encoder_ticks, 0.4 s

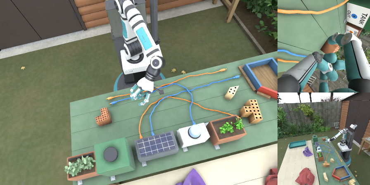R joints -18 -9 124 -57 58 134, 528 -35 99, 48 -59 -65, -13 -78 61, 41, tips 0 30 96, 27 -9 146, 16 22 108, -17 23 146, 16 4 113. Torso joints 428. Base. Camera 986 -9 1028, -48 -1 -88, 16 98 -10
1843,1945,3463,1403,2712,3576,41,0,30,96,27,-9,146,16,22,108,-17,23,146,16,4,113,428,0,0,2048

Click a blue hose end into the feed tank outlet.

1952,1932,3483,1409,2779,3635,40,0,28,100,27,-9,146,16,22,109,-17,23,146,19,6,107,428,0,0,2048
